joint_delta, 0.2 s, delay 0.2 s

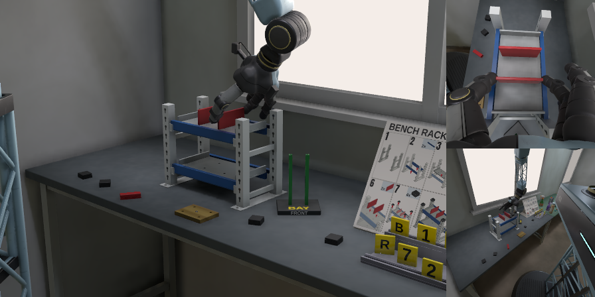R joints 49 74 -19 85 -115 -65 105, 495 -484 214, 39 52 -76, 82 -58 2, 90, tips 0 -60 176, 30 95 176, 0 54 178, -30 94 176. Torso joints 783. Camera -1200 -755 604, 95 17 -27, 17 -99 -1

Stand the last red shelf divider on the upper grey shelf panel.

R500500500500500501500509t500494501i500504498m500505500r500504498
